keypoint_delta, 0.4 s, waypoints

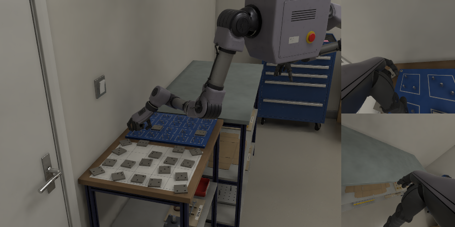R 634 613 1914, 0 100 0, -47 0 88, 96, tips 15 -12 123, 26 105 124, 5 106 125, -16 106 122, -40 102 103. L -171 767 1568, -3 99 16, 95 -2 30, 37, tips 15 -11 115, 24 -82 116, 5 -43 74, -11 -40 65, -27 -38 59. Base. Camera 809, -1 40 92, 100 2 0

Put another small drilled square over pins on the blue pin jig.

R500500500500500500500500500 L444510447488499512493500482t500500499i500500501m500500501r500500500l500500500
